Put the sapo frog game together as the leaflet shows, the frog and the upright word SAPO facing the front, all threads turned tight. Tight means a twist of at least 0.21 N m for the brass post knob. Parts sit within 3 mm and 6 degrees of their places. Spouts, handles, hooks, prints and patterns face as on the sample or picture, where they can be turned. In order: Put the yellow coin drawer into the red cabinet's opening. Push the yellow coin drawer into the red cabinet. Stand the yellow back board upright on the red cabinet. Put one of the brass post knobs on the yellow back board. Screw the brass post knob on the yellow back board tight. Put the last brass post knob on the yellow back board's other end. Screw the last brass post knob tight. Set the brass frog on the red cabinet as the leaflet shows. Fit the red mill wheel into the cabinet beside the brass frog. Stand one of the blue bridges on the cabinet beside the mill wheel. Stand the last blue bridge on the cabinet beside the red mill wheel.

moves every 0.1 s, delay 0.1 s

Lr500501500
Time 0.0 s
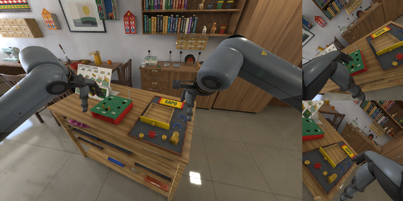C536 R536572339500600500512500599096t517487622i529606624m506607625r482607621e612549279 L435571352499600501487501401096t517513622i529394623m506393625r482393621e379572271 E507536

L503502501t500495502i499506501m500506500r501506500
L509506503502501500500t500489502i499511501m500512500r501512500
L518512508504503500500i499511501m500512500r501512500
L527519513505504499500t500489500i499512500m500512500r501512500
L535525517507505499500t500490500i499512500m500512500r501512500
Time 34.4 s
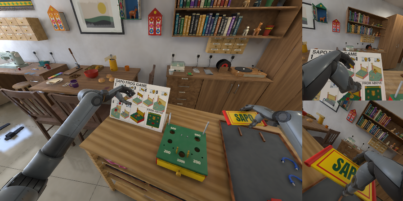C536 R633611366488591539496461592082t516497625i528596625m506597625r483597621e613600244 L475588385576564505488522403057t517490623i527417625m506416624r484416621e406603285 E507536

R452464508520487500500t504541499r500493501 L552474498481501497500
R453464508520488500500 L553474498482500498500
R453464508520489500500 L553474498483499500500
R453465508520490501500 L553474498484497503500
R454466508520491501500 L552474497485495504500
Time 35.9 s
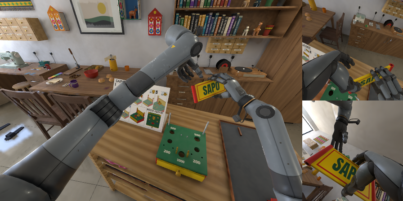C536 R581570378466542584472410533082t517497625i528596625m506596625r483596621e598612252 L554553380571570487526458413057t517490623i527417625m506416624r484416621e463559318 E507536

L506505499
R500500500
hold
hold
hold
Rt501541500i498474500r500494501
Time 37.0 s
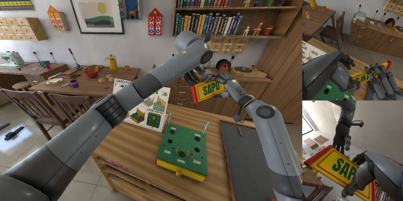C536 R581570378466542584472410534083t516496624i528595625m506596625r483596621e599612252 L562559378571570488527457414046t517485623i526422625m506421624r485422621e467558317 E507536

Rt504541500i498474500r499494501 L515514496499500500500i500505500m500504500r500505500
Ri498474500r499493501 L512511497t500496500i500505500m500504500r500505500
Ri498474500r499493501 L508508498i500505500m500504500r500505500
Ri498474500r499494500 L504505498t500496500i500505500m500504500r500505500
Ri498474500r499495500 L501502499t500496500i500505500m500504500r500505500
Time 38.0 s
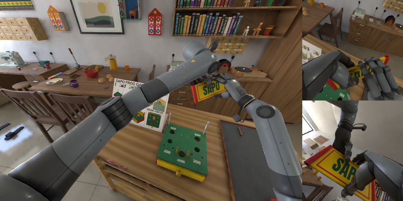C536 R581570378466542584472410534083t517496624i528595625m506596625r483596621e599612252 L569565377571569487527456414021t517474624i525438625m506434624r486439621e471559316 E507536

Ri498474500r499495500 Lt500496500i499505500m500504500r500501500
Ri499474500r499494500 Lt500495500i499506500m500504500
Ri499474500r499494501 Lt500495500i500500499m500504500r500499499
Ri499474500r499494501 Lt500495500i500500499m500504500
Ri499474500r499494501 Lt500495500m500504500
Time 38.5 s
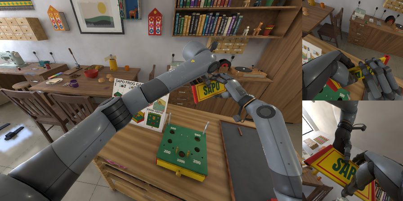C536 R581570377466542584472410533083t517496624i528595625m506596625r483596622e599612252 L569565377571569487527456414009t517466624i525441625m506441624r486440621e471559316 E507536

Ri499474500r499495500 Lt500495500m500499500
Ri499474500r499495500 Lt499495500m500499500
Ri499474500r499495500 Lt500494498i500504499m500503499
Rt502541500i499474500r499494501 Lt502480491i499513495m500509496r500503499
Ri499474500r499494501 Lt505468483i498521491m500513495r500505498
Ri499474500r499494501 Lt506465480i498522490m500513494
Ri499474500r499495500 Lt506465480m500513494
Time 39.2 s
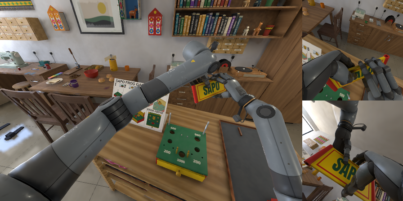C536 R581570377466542584472410534083t517496624i528595625m506596625r483596622e599612252 L569565377571569487527456414002t517460623i524442624m506442624r486441620e471559316 E507536

Rt501520502i499487501m500493500r499497500 Li498522490
Rt499500500i500499500m500499500r500500499
Rt500499500i500501500m500501500r500501500
Rt500499500i500502500m500502500r500502500
Ri500502500m500502500r500503501
Rt500499500i500502500m500503500r500503501
Rt500496499i501506499m500509500r499506500
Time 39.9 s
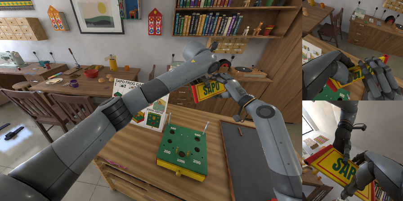C536 R581570377466542584472410534090t517492623i528599625m506599625r483600622e599612252 L569565377571569487527456414001t517460623i524442625m506442624r486442620e471559316 E507536

Rt500495498i501506499r499507499
Rt500495498i501505499
Rt500497499
Rt500499500
hold
hold
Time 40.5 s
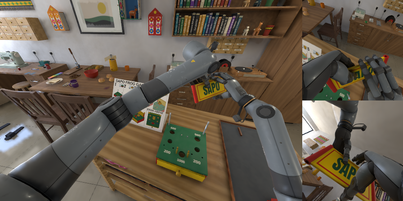C536 R581570378466542584472410534096t517487622i529606623m506607625r482606621e599612252 L569565377571569487527456414001t517460622i525442625m506442624r486442620e471559316 E507536

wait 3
Lt507466481i498523489m500513494r500503499
hold
R500499498
R501498495
R503495490
R506492485
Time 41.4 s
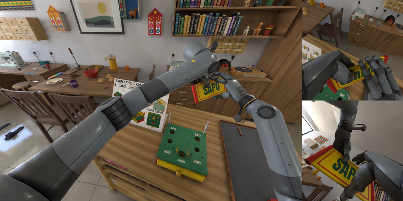C536 R581570377466542584472410534096t517487622i529606623m506607625r482606621e599612251 L569565377571569487527456414001t517460623i525442625m506442624r486442620e471559316 E507536

R509491479 L497500498501501501500
R512491473498499499500 L494501496503504502500e489503502
R517491468495498497500 L489504492505509503500e480504505
R523495463491497494500 L483507489508514504500
R528499459487495491500 L479510488511518505500
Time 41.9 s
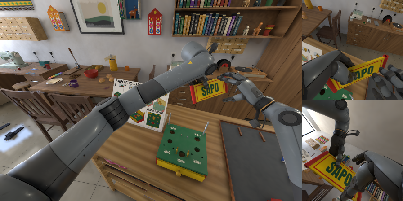C536 R589566362466548581468413538096t517487622i529606623m506607625r482606621e605610239 L566567374567573484520462410001t517460623i525442625m506442624r486442620e463561318 E507536

R533503456484494489500 L477512487513521505500
R536505455482494489500 L476512486514522505500
R538505453481494489500 L474513485514522504500
R537505453481493488500 L475514485513521503500
R537506454481493488500 L478516486512519502500
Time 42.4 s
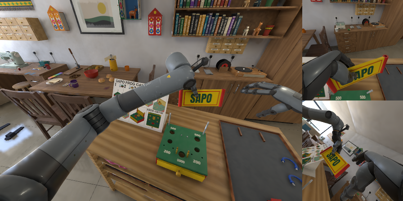C536 R606568339471573561450434556096t517487622i529606623m506607625r482606621e615600228 L553574367553583481488485402001t517460623i525442625m506442624r486442620e448569319 E507536

R538506454480494488500 L483518489509515501500
R538507453480494488500 L489519493506509500500
R538507454481493488500 L495516497503505500500
R538508454481493488500e511469487 L498512499
R536507457481494489500e510461479 L500507500
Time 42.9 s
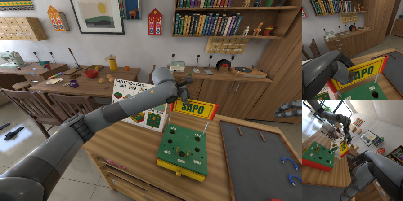C536 R627573312484595528431469566096t517487622i529606623m506607625r482606621e622586221 L545584362547587483465500406001t517460623i525442625m506442624r486442620e436578316 E507536

R532506461483495490500e508456476
R524505470487496492500e504463480 Lt506467481i498524488m500513493
R515503481492497494500e502475489
R508501490495498496500e500488494
hold
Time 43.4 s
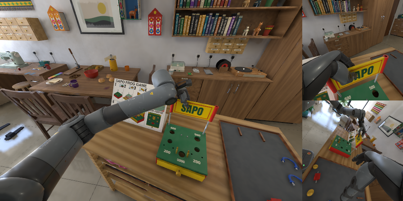C536 R643576292499600502423498563096t517487622i529606623m506607625r482606621e625567211 L545585363546587482465500406001t517460623i524442625m506442624r486442620e435578315 E507536

R501501499
hold
hold
hold
L498501501502501498500
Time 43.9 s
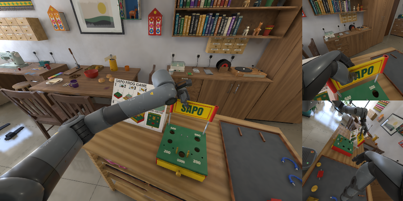C536 R644576291500600500422500563096t517487622i529606623m506607625r482606621e625566210 L545585362546587482465500406001t517460622i524442624m506442624r486442620e435578315 E507536

L497503502504502496500
L497504502504502496500
R499499500 L497505501503501497500e493504497
L499505500
L500504500
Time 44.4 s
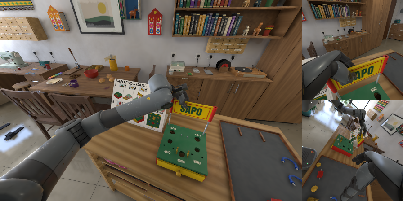C536 R644576291500600500422500563096t517487622i529606623m506607625r482606621e626566210 L544588363550585486463507408001t517460622i524442624m506442624r486442620e432581314 E507536

hold
hold
hold
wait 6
L499502500
L499504500
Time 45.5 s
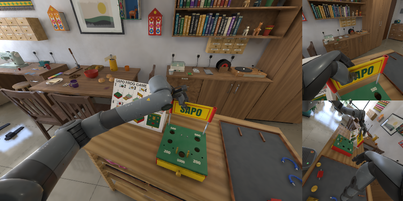C536 R644576291500600500422500563096t517487622i529606623m506607625r482606621e625566210 L544589363550585486463507408001t517460622i524442624m506442624r486442620e432582313 E507536

L500504500
L500504500
L500504500
L500504500
L499504499
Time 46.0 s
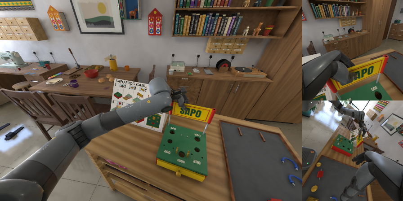C536 R644576291500600500422500563096t517487622i529606623m506607625r482606621e625566210 L544591364550585486463507408001t517460622i524442624m506442624r486442620e432583313 E507536

L499504499
L500504500
L500503500
hold
hold
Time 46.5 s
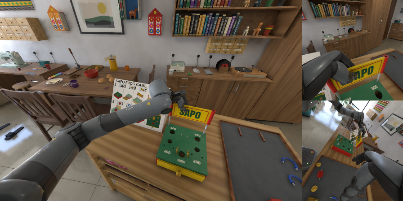C536 R644576291500600500422500563096t517487622i529606623m506607625r482606621e625566210 L544593363550585486463507408001t517460622i524442624m506442624r486442620e431584312 E507536

hold
L500502500
L500506500
L500512500
L499516500
L499520500
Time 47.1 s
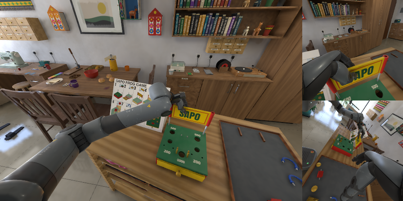C536 R643576291500600500422500563096t517487622i529606623m506607625r482606621e625566210 L544598363550585486462507408001t517460622i524442624m506442624r486442620e431586311 E507536

L500523500
L500523500
L499523500t506467482i498525487r500501500
L499520501501500500500
L500518500
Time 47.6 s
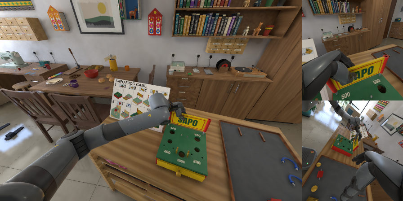C536 R643576291500600500422500563096t517487622i529606623m506607625r482606621e625566210 L544610364550585486462507408001t517460623i524442624m506442624r486442620e431591308 E507536

L500514500e499502499
L499510500e499500500
L499505501e500501499
hold
L500501500
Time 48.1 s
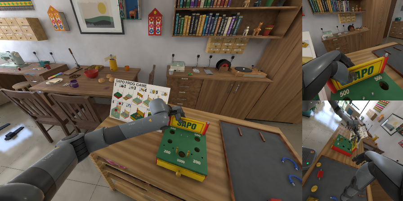C536 R644576291500600500422500563096t517487622i529606623m506607625r482606621e625566211 L544616364550586486462507408001t517460623i524442624m506443624r486442620e430593307 E507536

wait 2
Lt503482493i499513495m500507497
Lt500501500i500501500m500501500r500501500
Li500499500m500499500r500499500
Lt500501500i500498500m500498500r500498500
Lt500501500i500498500m500498500r500497500
Lt500502500i500498500m500497500r500496500
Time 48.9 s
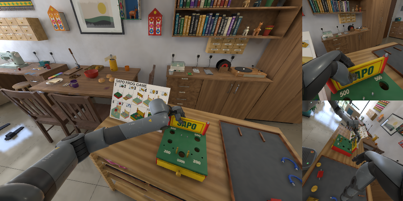C536 R644576291500600500422500563096t517487622i529606623m506607625r482606621e625566210 L544616364550586486462507408006t517463623i525440625m506441624r486442620e431593307 E507536

Lt500510500i501492500m500492500r499491500
Lt500515500i501487500m500487500r499489501
Li501491500m500490500r499490501
hold
Li500499500r500498500
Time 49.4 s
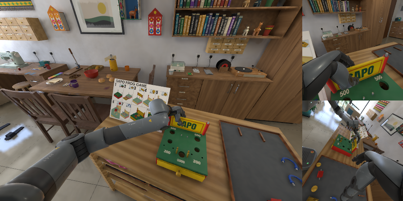C536 R644576291500600500422500563096t517487622i529606623m506607625r482606621e625566210 L544616364550586486462507408031t517476623i526428625m506429624r485429621e431593307 E507536

hold
hold
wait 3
L498498500
L497495501
L494491502
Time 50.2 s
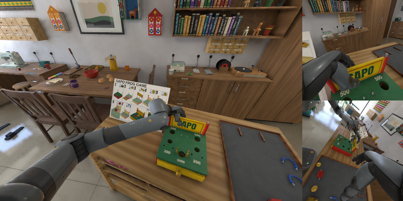C536 R643576291500600500422500563096t517487622i529606623m506607625r482606621e625566210 L544615364550586486462507408035t517479623i526428625m506427624r485427621e430593307 E507536

L491486502
L490483502
L490482503
L491486502
L494490502
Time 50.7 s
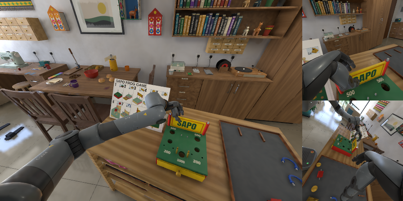C536 R644576291500600500422500563096t517487622i529606623m506607625r482606621e626566210 L539607365550585487463507408035t517479623i526428625m506427624r485427621e427590308 E507536

L497494501
hold
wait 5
L500501500
hold
hold
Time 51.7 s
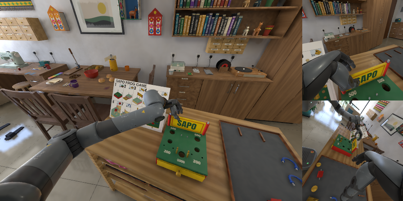C536 R644576291500600500422500563096t517487622i529606623m506607625r482606621e625566210 L538606366550585486462507408035t517479623i526428625m506427624r485427621e426589308 E507536

hold
R500498500 L500498500
R500494500e500495500 L500494500e500493501
R500488500e500488500 L500488500e500486501
R500482500e500482499 L499482500e500481501
R499478499e500480500 L499478499e500479501
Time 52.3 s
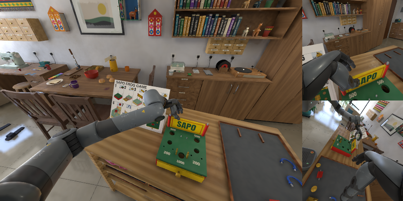C536 R644576291500600500422500563096t517487622i529606623m506607625r482606621e625567210 L538605366550585486462507408035t517479623i526428625m506427624r485427621e426589308 E507536

R499474500e500478501 L500474500e501477501
R500476500e500478501 L500476500e501478501
R500479500e500479500 L500478500e501479501
R500480500e500480500 L500480500e501480500
R500480500e500479500 L500480500e501480500
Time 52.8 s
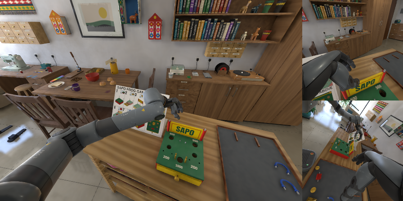C536 R643574291500600500422500563096t517487622i529606623m506607625r482606621e626566211 L538603366550585486462507408035t517479623i526428625m506427624r485427621e426589309 E507536

R500480500e500480500 L499480500e500479500
R500480500e500480500 L499480500e500479500
R500479500e500479500 L500479500e501479500
R500478500e500478500 L500478500e501478500
R500478500e500478499 L500478500e500478500
